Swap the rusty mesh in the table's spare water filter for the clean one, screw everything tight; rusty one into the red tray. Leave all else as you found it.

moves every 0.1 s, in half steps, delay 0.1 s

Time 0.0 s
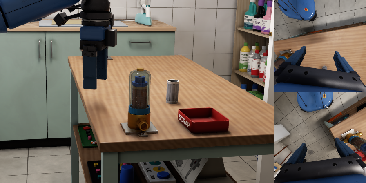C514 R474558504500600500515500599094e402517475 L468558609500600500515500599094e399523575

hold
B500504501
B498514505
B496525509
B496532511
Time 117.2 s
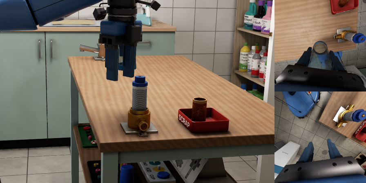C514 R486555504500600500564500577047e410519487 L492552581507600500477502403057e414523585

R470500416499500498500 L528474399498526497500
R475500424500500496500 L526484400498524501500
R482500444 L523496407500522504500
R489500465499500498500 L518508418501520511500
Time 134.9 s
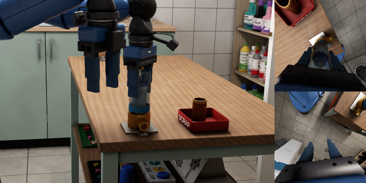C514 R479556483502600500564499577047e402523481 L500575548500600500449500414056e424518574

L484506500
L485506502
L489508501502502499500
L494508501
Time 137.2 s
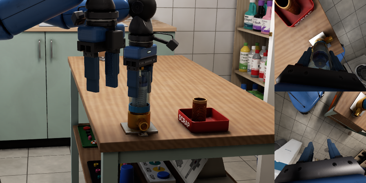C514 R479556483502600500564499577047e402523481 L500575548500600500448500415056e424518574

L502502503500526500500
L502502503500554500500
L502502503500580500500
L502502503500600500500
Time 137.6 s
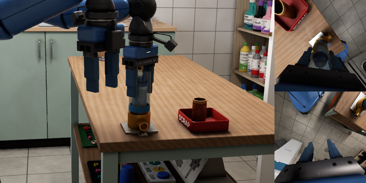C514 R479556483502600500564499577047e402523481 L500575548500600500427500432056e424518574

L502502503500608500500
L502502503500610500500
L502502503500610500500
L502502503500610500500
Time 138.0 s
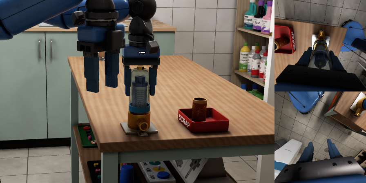C514 R479556483502600500564499577047e402523481 L500575548500600500400500507056e424518574

L502500503500610500500
L502500503500610500500
L502500503500610500500
L502500503500610500500
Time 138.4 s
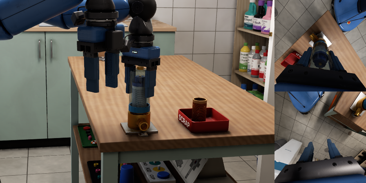C514 R479556483502600500564499577047e402523481 L500575548500600500430500571056e424518574

L502500503500610500500
L502500503500612500500
L502500503500612500500
L502500503500610500500
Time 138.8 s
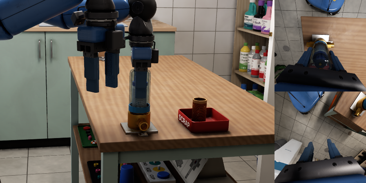C514 R479556483502600500564499577047e402523481 L500575548500600500506500600056e424518574

L502500503500610500500
L502500503500610500500
L502500503500610500500
L502500503500610500500
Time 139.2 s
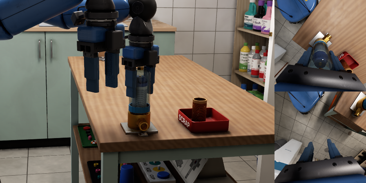C514 R479556483502600500564499577047e402523481 L500575548500600500584500554056e424518574

L502500503500610500500
L502500503500610500500
L502500503500610500500
L502500503500610500500
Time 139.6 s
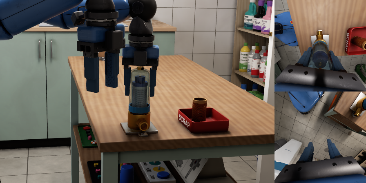C514 R479556483502600500564499577047e402523481 L500575548500600500599500485056e424518574

L502500503500612500500
L502500503500610500500
L502500503500610500500
L502500503500608500500
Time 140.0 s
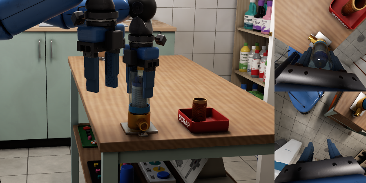C514 R479556483502600500564499577047e402523481 L500575548500600500547500412056e424518574

L502500503500590500500
L502500503500566500500
L502500503500536500500
L502500503500514500500
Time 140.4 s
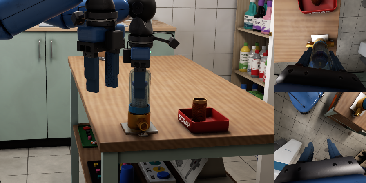C514 R479556483502600500564499577047e402523481 L500575548500600500492500400056e424518574

hold
hold
L501500502
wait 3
L501500502500502500510
L504500502
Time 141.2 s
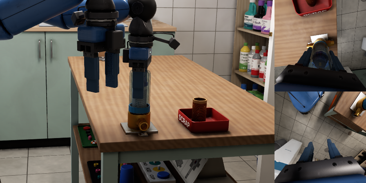C514 R479556483502600500564499577047e402523481 L500575548500600500486500401056e424518574

L504500502500500500500
L501500502500494500500
L500500500500470500500
L500500500500444500500
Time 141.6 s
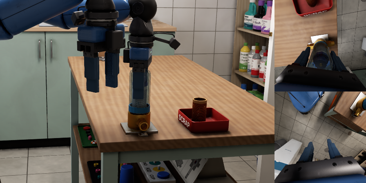C514 R479556483502600500564499577047e402523481 L500575548500600500487500401066e424518574

L500498500500418500500
L499498498500400500500
L499498498500392500500
L500500500500392500500
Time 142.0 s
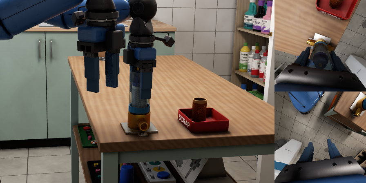C514 R479556483502600500564499577047e402523481 L500575548500600500544500410066e424518574

L500500500500392500500
L500500500500390500500
L500500500500390500500
L500500500500390500500
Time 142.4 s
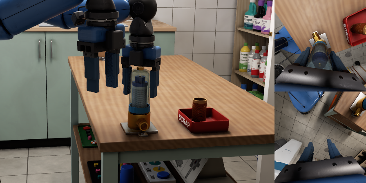C514 R479556483502600500564499577047e402523481 L500575548500600500596500472066e425518574

L500498500500390500500
L500498500500390500500
L500500500500390500500
L500500500500390500500
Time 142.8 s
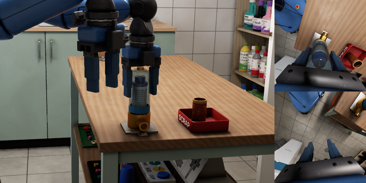C514 R479556483502600500564499577047e402523481 L500575548500600500585500553066e425518574

L498500501500392500500
L498498501500392500500
L500500500500390500500
L500500500500390500500
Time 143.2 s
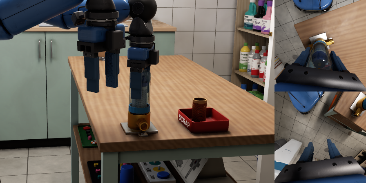C514 R479556483502600500564499577047e402523481 L500575548500600500518500598066e424518574

L500500500500390500500
L500498500500390500500
L500498500500392500500
L500500500500392500500
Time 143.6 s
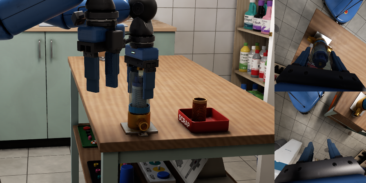C514 R479556483502600500564499577047e402523481 L500575548500600500438500579066e425518574

L500500500500390500500
L500498500500392500500
L500498500500410500500
L498500501500430500478
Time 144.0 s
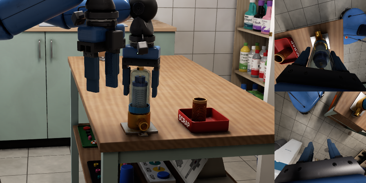C514 R479556483502600500564499577047e402523481 L500575548500600500400500500066e425518574

L497500499500460500500
L499500498500486500500
hold
L500500500500506500500
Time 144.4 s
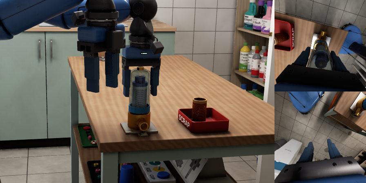C514 R479556483502600500564499577047e402523481 L500575548500600500403500474066e425518574

L504498502499530498500
L503498501500556500500
L503498501500582500500
L501498502500602500500
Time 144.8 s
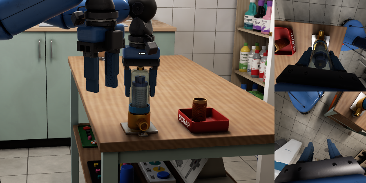C514 R479556483502600500564499577047e402523481 L500575548500600500400500496056e424518574

L501498502500610500500
L501498502500612500500
L501498502500612500500
L501498502500610500500
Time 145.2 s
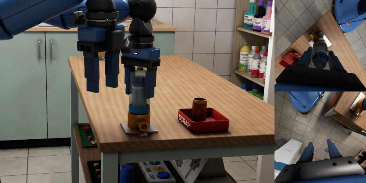C514 R479556483502600500564499577047e402523481 L500576548500600500427500569056e424518574

L501498502500610500500
L501498502500612500500
L501498502500612500500
L501498502500610500500
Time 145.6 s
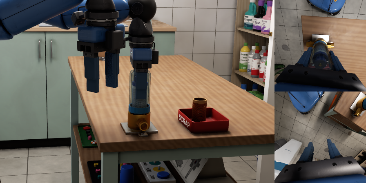C514 R479556483502600500564499577047e402523481 L500576548500600500513500599056e424518574

L501498502500610500500
L502498503500610500500
L502498503500612500500
L502498503500612500500
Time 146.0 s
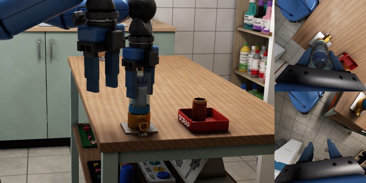C514 R479556483502600500564499577047e402523481 L500576548500600500582500557056e424518574

L502498503500610500500
L502498503500610500500
L502498503500610500500
L502498503500610500500
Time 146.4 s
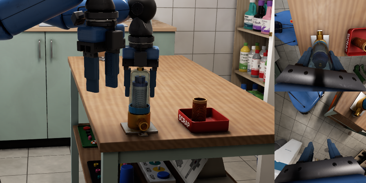C514 R479556483502600500564499577047e402523481 L500576548500600500599500487056e424518574

L502498503500612500500
L502498503500612500500
L502498503500610500500
L502498503500608500500
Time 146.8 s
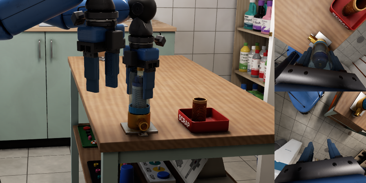C514 R479556483502600500564499577047e402523481 L500576548500600500557500418056e424518574

L502498503500592500500
L502498503500570500500
L504498502500540500500
L504498502500514500500
